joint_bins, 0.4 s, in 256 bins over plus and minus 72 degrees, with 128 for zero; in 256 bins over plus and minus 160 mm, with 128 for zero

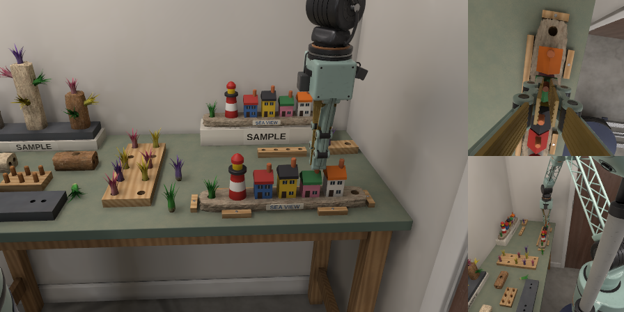R joints 15 42 103 0 35 31, 780 -199 125, 0 0 -100, -72 -69 0, 10. Torso joints 144. Base. Camera 55 -567 544, 67 58 -46, 66 -76 -1

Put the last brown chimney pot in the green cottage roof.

128 129 128 128 127 128 0 128 128 128 128
